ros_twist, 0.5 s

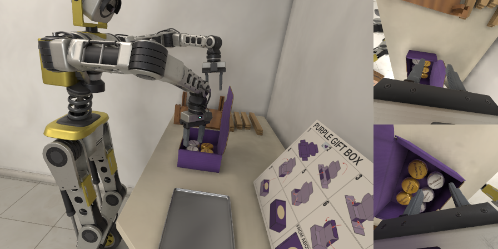R 461 -60 934, 0 1 -100, -72 -70 -1, 61. L 521 236 1091, 14 -17 -97, 99 0 14, 51. Base. Camera 487 -885 1311, -7 93 -35, 99 11 10

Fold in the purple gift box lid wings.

right_twist: {linear: {x: 0.023, y: -0.138, z: 0.131}, angular: {x: 0.39, y: 0.06, z: -0.83}}
right_gripper: {position: 0.053}
left_twist: {linear: {x: 0.000, y: 0.000, z: 0.000}, angular: {x: 0.00, y: 0.00, z: 0.00}}
left_gripper: {position: 0.051}
cmd_vel: {linear: {x: 0.000, y: 0.000}, angular: {z: 0.000}}
